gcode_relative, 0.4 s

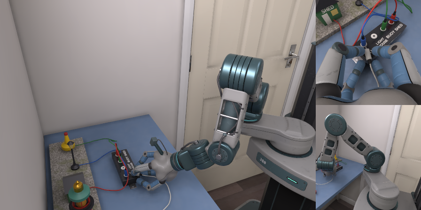R 540 -252 44, 45 -67 -59, -82 -5 -57, 29, tips 0 -24 157, 24 0 158, 0 24 158, -24 0 158. Camera 881 338 699, -50 -72 -48, -82 57 1

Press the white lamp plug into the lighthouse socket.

G91 G1 X-2.0 Y-0.7 Z-0.1 A0.2 B-0.2 C7.0 S15.3
M100 (thumb) 0.0 7.2 -0.2
M100 (index) -8.2 0.0 0.0
M100 (middle) 0.0 -7.8 0.2
M100 (ring) 7.4 0.0 -0.2
